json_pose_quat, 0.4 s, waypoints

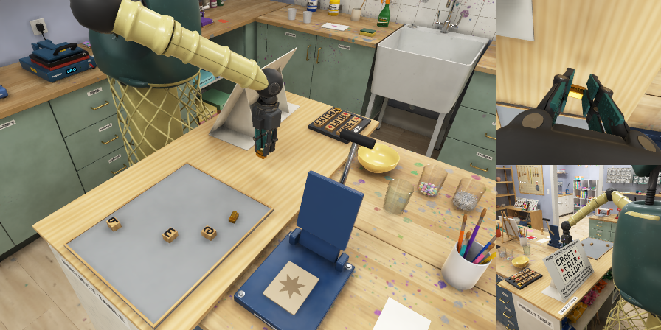R 718 -143 96, -1 -1 -100, 100 -4 -1, 25. Base. Camera 1296 -905 770, -51 60 -62, 76 65 0
{"arm": {"position": [0.718, -0.143, 0.096], "rotation": [0.001, -0.721, -0.693, 0.008], "gripper": 0.025}, "base": [0.000, 0.000, 0.000]}

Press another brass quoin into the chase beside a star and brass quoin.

{"arm": {"position": [0.735, -0.004, 0.096], "rotation": [0.000, -0.716, -0.698, 0.003], "gripper": 0.016}}
